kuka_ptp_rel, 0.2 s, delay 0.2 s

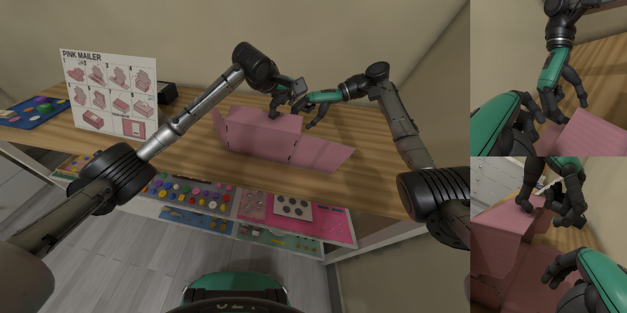R joints 62 31 -20 57 88 -94 -58, 597 -235 103, -9 31 -95, 36 90 26, 38, tips 14 19 125, 23 72 125, 6 73 125, -9 40 66, -21 39 59. L joints 70 4 -52 84 43 -69 12, 566 -150 168, 17 -18 -97, -64 72 -24, 28, tips 15 -17 107, 16 -77 108, 7 -44 74, -10 -41 66, -21 -39 59. Torso joints 240. Base. Head 0 41. Camera 138 0 439, 66 0 -75, 0 -100 0

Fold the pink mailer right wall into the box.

R: PTP_REL {A1 -2.21, A2 5.54, A3 1.99, A4 9.72, A5 -0.79, A6 -0.80, A7 7.78}
R: GRIP(38.9)
R: SET_index({index_x 0.0, index_y 1.0, index_z 0.0})
R: SET_middle({middle_x 0.0, middle_y 1.0, middle_z 0.0})
L: PTP_REL {A1 -0.38, A2 0.06, A3 -0.18, A4 -0.16, A5 -0.18, A6 0.47, A7 -0.14}
L: GRIP(29.7)
L: SET_thumb({thumb_x 0.7, thumb_y 1.3, thumb_z -0.4})
